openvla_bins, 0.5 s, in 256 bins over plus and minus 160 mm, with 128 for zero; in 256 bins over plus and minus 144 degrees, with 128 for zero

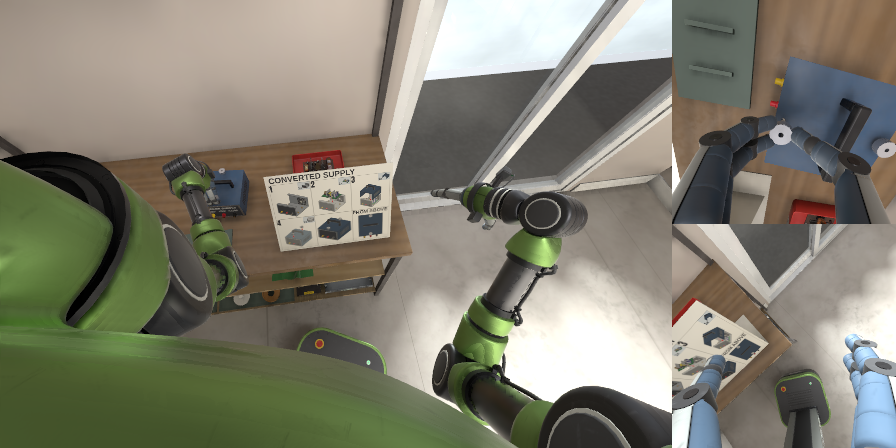R 315 -40 678, 9 4 100, 86 50 -10, 126, tips 0 -75 146, 12 74 147, -12 74 147. L -440 -100 987, 1 49 87, -22 -85 48, 14, tips 0 15 144, 12 -16 146, -12 -17 145. Base. Camera 1824, 0 -46 -89

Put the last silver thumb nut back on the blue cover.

128 128 128 128 128 128 255 128 128 128 128 128 128 128 128 128 128 132 135 128 128 128 0 128 128 128 128 128 128 128 128 128 128 128 128
